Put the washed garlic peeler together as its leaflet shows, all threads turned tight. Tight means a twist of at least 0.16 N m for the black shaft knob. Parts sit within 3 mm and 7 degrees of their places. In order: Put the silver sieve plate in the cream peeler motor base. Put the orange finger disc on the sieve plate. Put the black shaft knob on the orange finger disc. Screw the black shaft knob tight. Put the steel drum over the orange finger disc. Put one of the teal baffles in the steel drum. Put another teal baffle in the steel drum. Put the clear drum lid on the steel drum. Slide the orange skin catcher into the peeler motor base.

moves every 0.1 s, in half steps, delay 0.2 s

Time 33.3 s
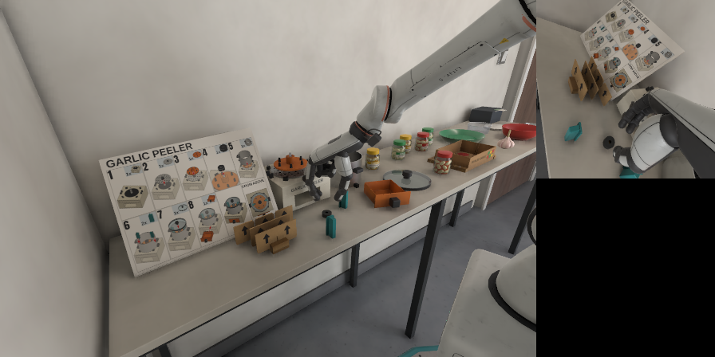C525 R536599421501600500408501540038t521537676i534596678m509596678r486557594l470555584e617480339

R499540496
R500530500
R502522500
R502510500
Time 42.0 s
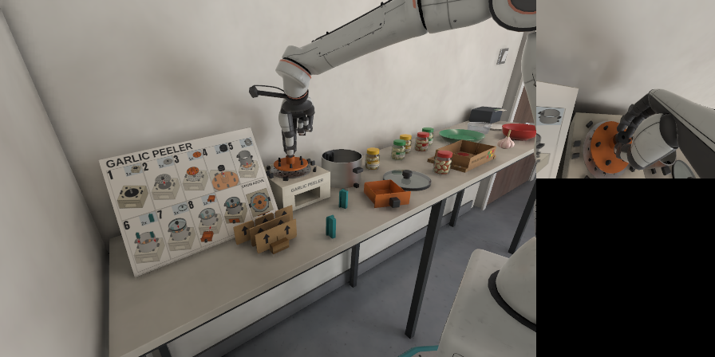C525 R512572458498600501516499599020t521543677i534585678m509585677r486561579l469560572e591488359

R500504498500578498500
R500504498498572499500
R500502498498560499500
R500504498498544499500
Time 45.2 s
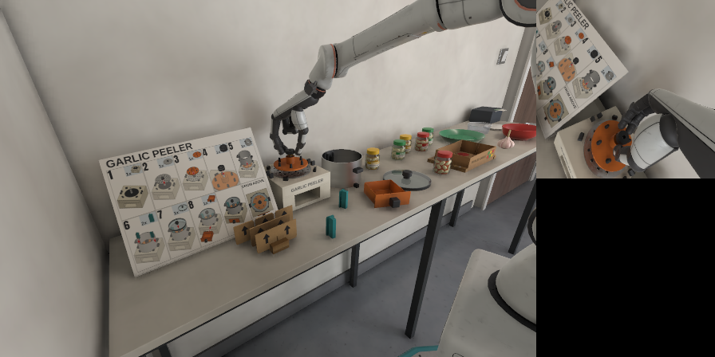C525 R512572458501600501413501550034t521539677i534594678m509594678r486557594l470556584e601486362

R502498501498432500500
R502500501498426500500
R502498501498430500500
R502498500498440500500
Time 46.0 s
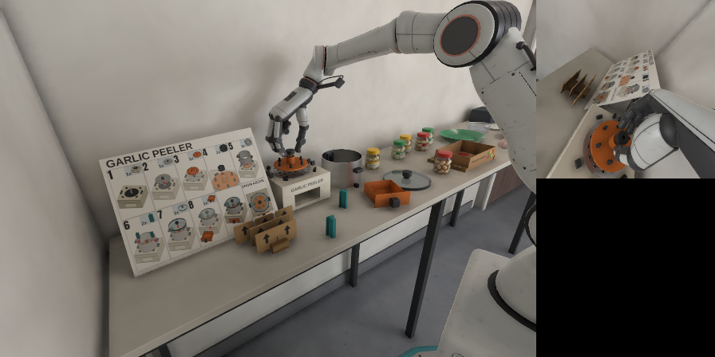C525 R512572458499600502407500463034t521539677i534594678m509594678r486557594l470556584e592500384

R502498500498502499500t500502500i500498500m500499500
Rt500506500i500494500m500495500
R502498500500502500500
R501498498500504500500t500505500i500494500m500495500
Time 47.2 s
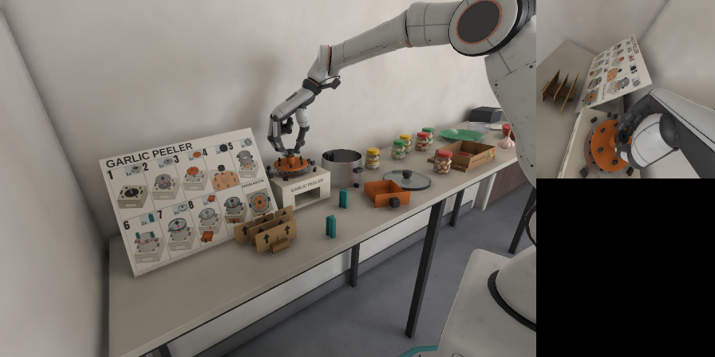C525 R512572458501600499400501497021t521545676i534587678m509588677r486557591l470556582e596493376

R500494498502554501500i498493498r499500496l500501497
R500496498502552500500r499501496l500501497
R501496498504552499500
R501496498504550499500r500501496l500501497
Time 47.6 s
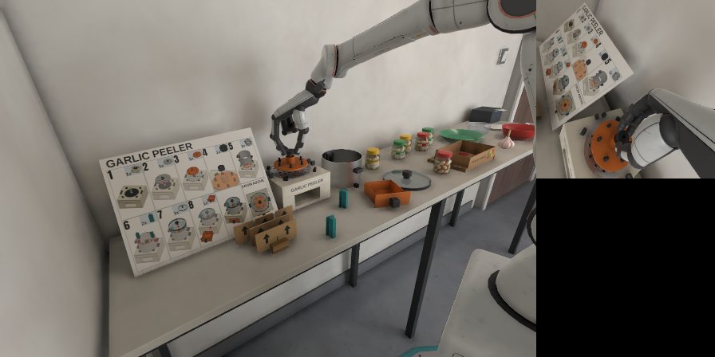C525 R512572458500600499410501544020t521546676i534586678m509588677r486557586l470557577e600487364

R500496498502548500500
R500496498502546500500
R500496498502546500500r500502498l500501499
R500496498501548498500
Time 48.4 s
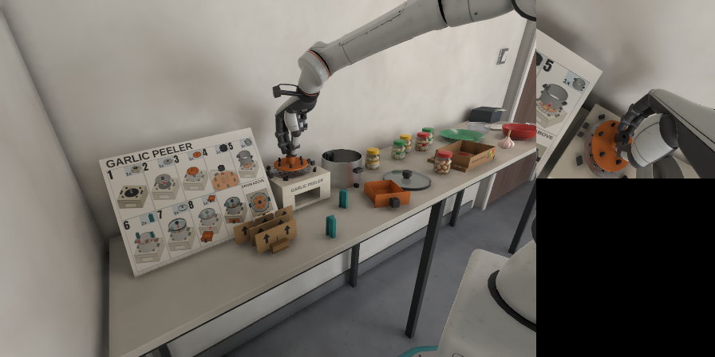C525 R512572458500600499465501594020t520546676i533586678m508588677r486559580l469559573e599485356

R500496498499580496500
R500496498499582496500
R500496498500584498500
R500496498500582498500
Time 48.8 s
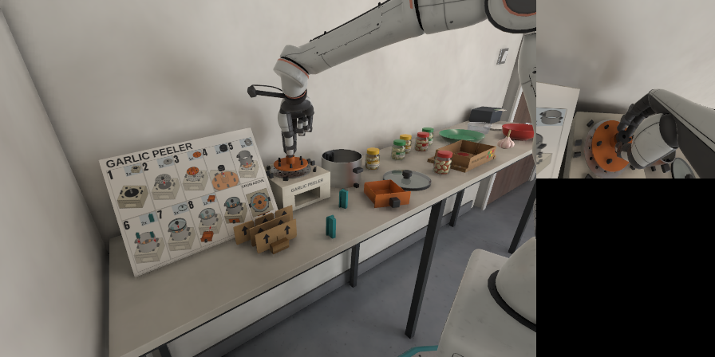C525 R512572458499600500516501599020t520546676i533587678m508588677r485561580l469559573e590488359

R500496498497580497500
R502496500497572497500
R501498498498562499500
R501498498498540499500
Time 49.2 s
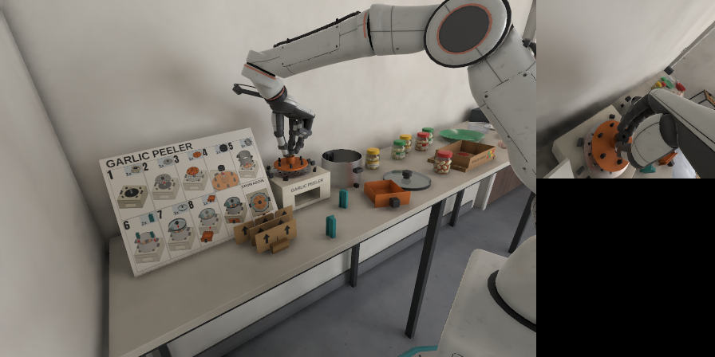C525 R511572458500600501576500565020t520546676i533587678m508589677r485561580l469559573e571503371

R501498498498518499500
hold
Rt503509498i499494498m500495498
Rt503510498m500494498
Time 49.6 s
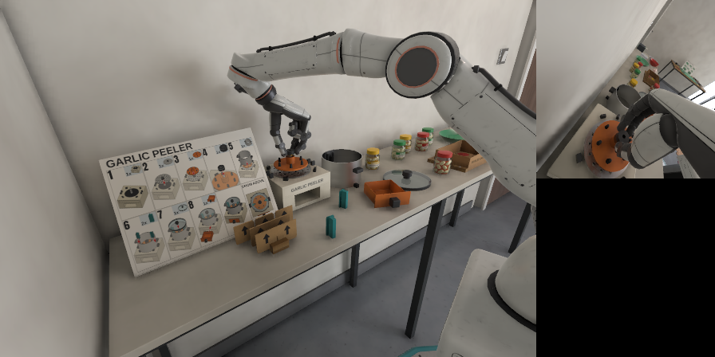C525 R511572458500600501589500545020t521546676i533587678m508588677r485561580l469559573e566509375

R501496498498498500500t501505499i500497499m500497499
Rt499500500i499500500m499500500
R501498498500498500500t499499500i500501500m500501500
R501498498500496500500t499498500i500501500m500502500
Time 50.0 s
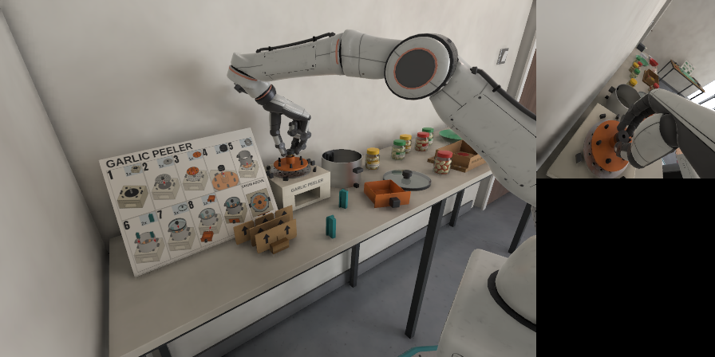C525 R511572458500600500589500545021t521546677i534587678m509589678r485561580l469559573e566510376

R503498497500480500500t500498500i500502500m500502500
R504498499500456500500t500497500i499503500m500503500
R503496497500438502500t500496500i499506500m500504500r500497504l500500503
R501496498500426502500i500504500m501502500r500497509l501497507
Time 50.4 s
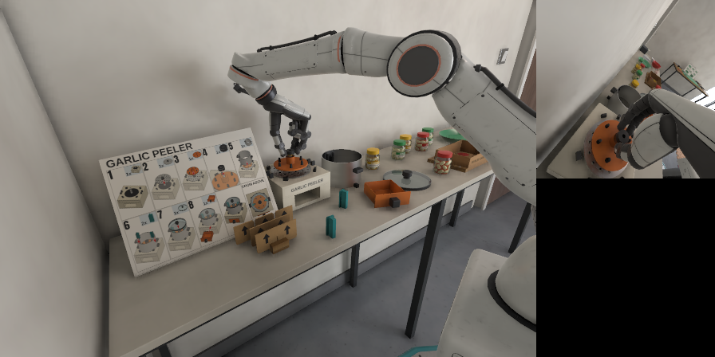C525 R511572458501600500586500551026t520544677i534590679m508591678r485561580l469559573e568507374

R503496497502420501500t501497500r500500507l500498504
R504498499502418501500r500499504l501498506
R504498499501414504500r500500503l501499505
R504496499501416504500i500499500l501498504
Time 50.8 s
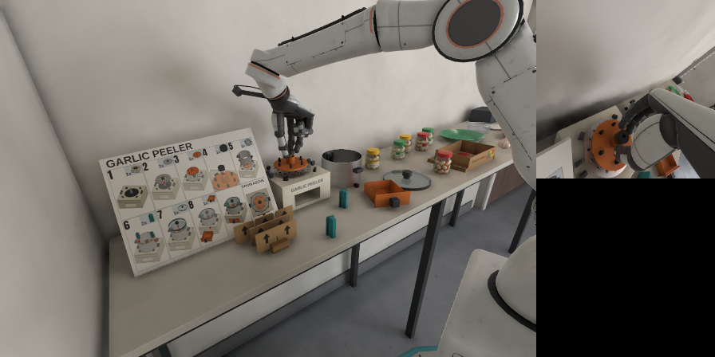C525 R511572458501600499548500588034t521540677i533595679m509594678r486558587l469557578e581494364

R504494499503418503500r500500503l501500502
R504496499503426503500r500500503l501500502
R504496501501440504500r500500503
R504496501501448504500r500499502
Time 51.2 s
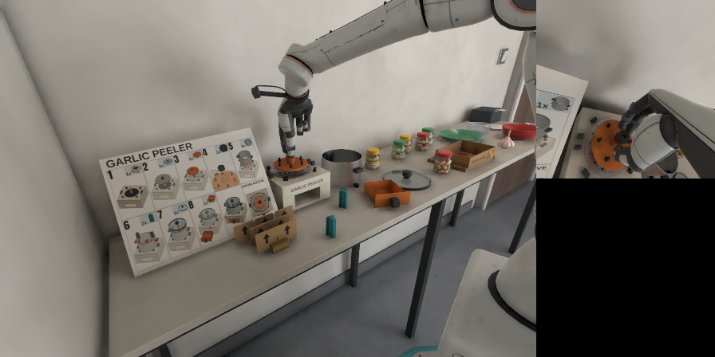C525 R512572457502600499487501599034t521539677i533594679m509594678r486558590l469556583e595486357

R504498501500452502500
R504498501500452502500
R504498501500452502500
R504496501500454502500
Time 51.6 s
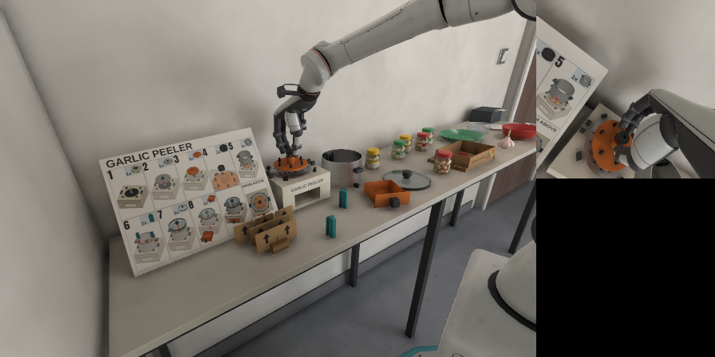C525 R512572457501600500447501585034t521539677i533594679m509594678r486557593l470556584e600485357

R504496501499454502500
R502498501499450502500
R502500501499446502500
R502498501500444502500
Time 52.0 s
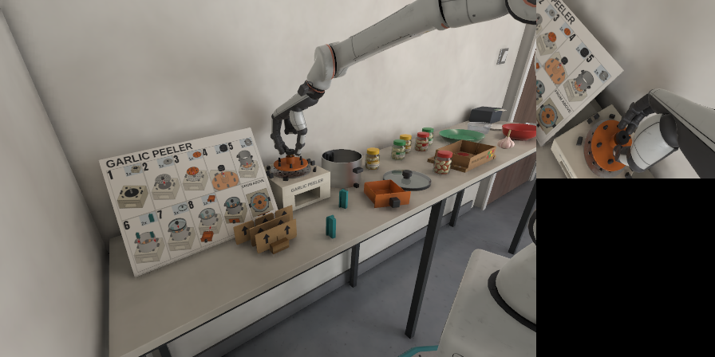C525 R512572458501600500421501561034t521539677i533594679m509594678r486557593l470556584e601486360

R502498501499442502500
R502500501499436502500
R502500501498426500500
R502500501498426500500
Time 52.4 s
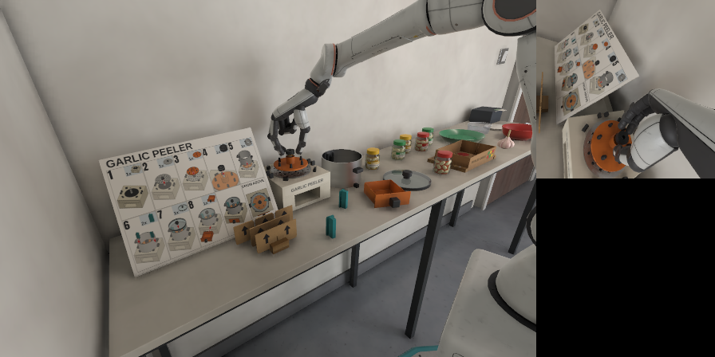C525 R512572458501600501403501523034t521539677i533594679m509594678r486557593l470556584e599489368

R502500500496436501500
R502500500496454501500
R502500500498478499500
hold
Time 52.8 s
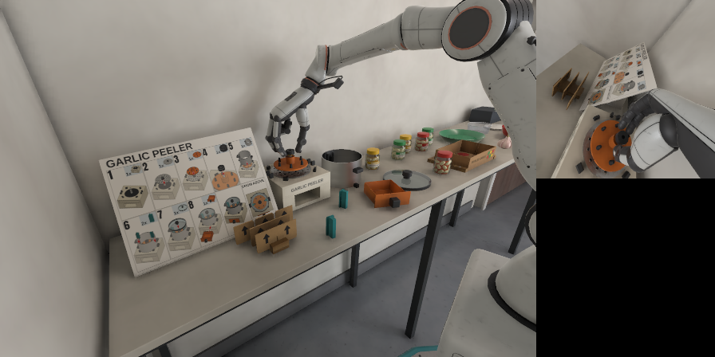C525 R512572458500600501404500471034t521539677i533594679m509594678r486557593l470556584e593498382

hold
hold
hold
R502498500500502500500t500503500i500496500m500498500
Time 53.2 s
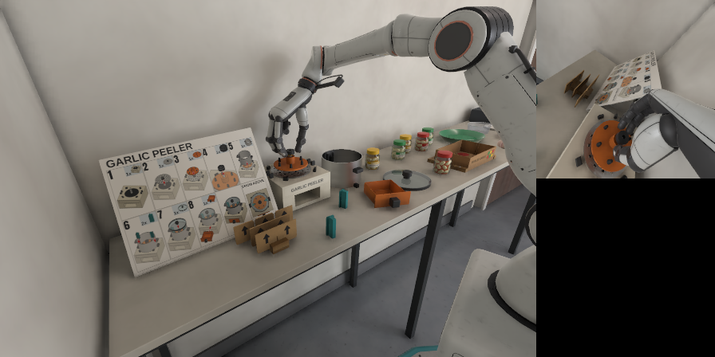C525 R512572458500600500408500462034t521539677i533594679m509594678r486557593l470556584e591501385

Rt500505500i500493500m500495500
R502498500500502500500t500505500i500493500m500495500
R501498498500504500500t500505500i500493499m500495500
Rt500504500i500498499m500495500
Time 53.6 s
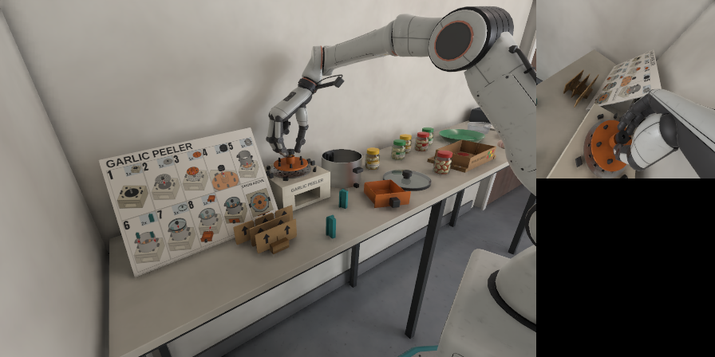C525 R512572458500600500407500463026t521542677i534589679m509591678r486557593l470556584e591501385

R502498500500508502500t500501499i500497499m500499499
R502498500500528502500t501506498i499495499m500497498r500500499l500500499
R503498497500552500500t501512496i499493498m499495497r500500496l501500496
R503496497500566500500t502513497i498492498m499494498
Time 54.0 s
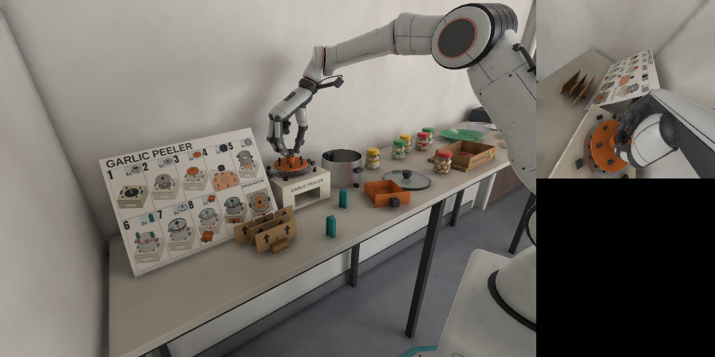C525 R512572458500600500405500469022t521544677i534586678m509588678r486557593l470556584e592500384

R501496498502574501500t502514496i498492497m499493497r500500496l501501496
R501496498502572501500t503513497r500500496l501501496
R501496498502562501500m500494498r500501496
R501494498502554500500r500501496l500501497
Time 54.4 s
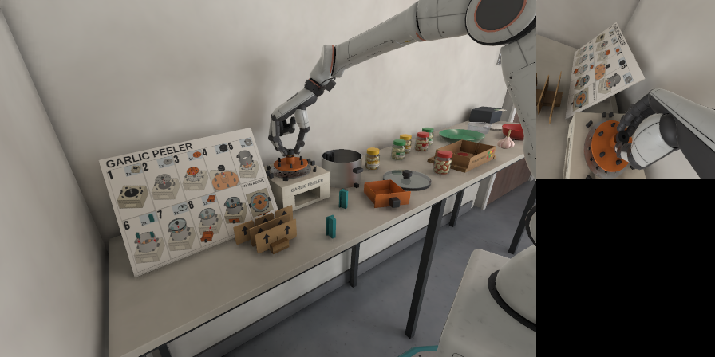C525 R512573458500600499402500518019t520546676i534586678m508587677r486557589l470556580e597491372

R501494498504554499500i499491498r500501496l500501497
R501496498504552499500
R501496498502548500500r500501497l500501497
R500496498502546500500
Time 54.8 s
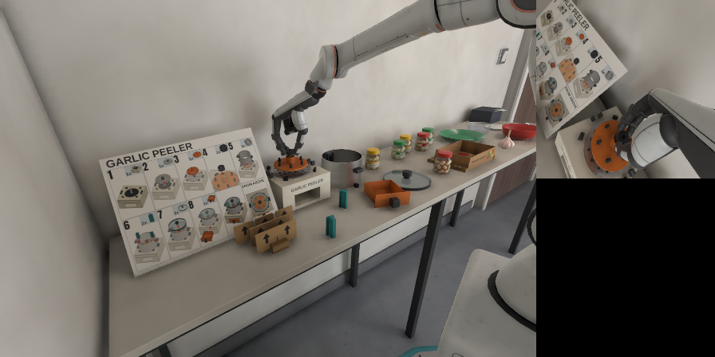C525 R512573458500600499421500561019t521546676i535586679m508588678r486558583l470558575e601486360

R500496498502548500500r499502498l500501498
R500496498502548500500
R500496498501548498500
R500496498501552498500t503513496r500502499
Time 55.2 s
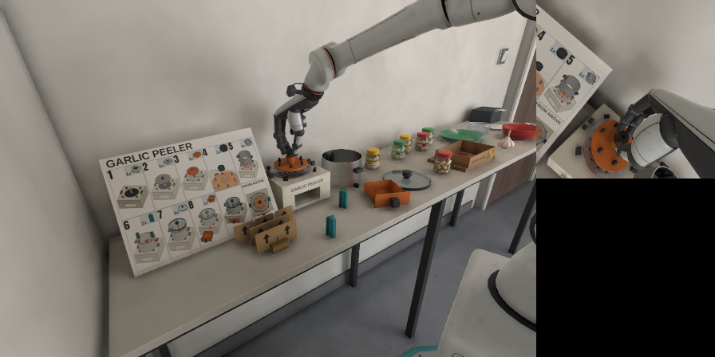C525 R512573458499600499444500583019t521546676i535585679m508587678r486559581l469559573e601485357

R500496498500554498500
R500496498500562498500
R500496498501572498500
R500496498501580498500
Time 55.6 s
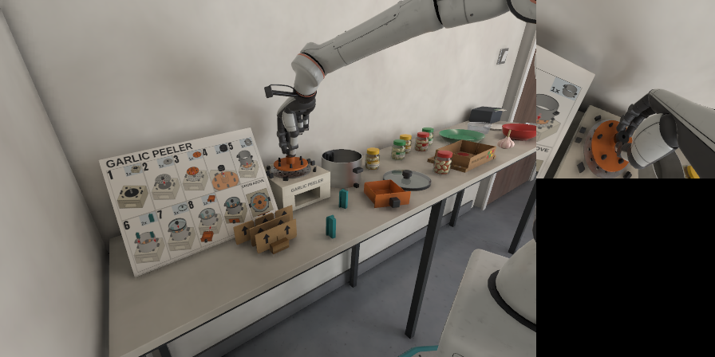C525 R512572458499600499480501598019t520546676i535585679m508587678r486561580l469559573e598485356

R500496498500584498500
R500496498500584498500
R500496498497580497500
R500498498497580497500
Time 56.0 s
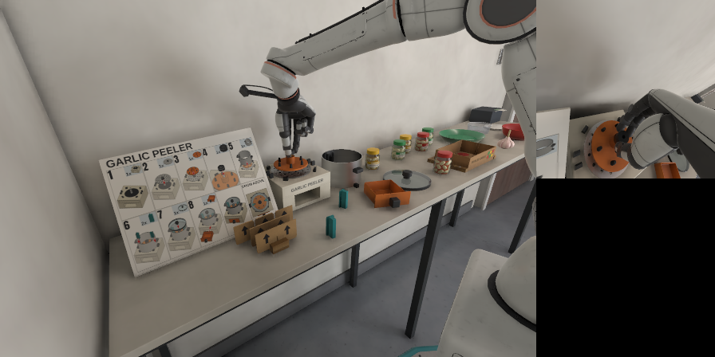C525 R512572458499600500540500592019t521546676i535585679m508587678r486561580l469559573e587490361

R500498498498572499500
R500498498498562499500
R501498498498540499500t504513497i497491497
R501498498498518499500
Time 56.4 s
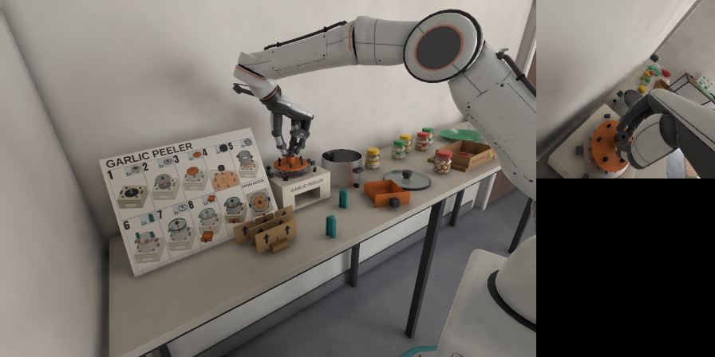C525 R512572458500600501586500552019t521546676i535585679m508587678r486561580l469559573e569506373

hold
hold
R501498498498498500500t502509498i499493498m500497499
Rt501503499i500498499m500499499
